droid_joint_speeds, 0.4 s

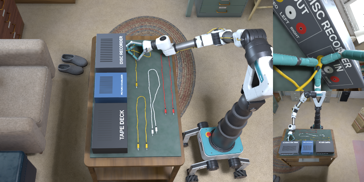R joints 3 44 -15 71 -28 -5 136, 678 -559 39, 92 -12 -38, 8 -88 47, 8, tips 0 -8 164, 11 6 165, -10 4 166. Torso joints 435. Base. Camera 778 775 1785, -7 -50 -86, -99 11 2

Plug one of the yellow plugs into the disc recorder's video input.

[-0.03, 0.01, 0.01, 0.04, 0.00, -0.01, 0.01, 0.96, 0.000, -0.015, 0.006, 0.024, 0.011, 0.010, -0.028, 0.009, 0.015, 0.000, 0.000, 0.000, 0.000]
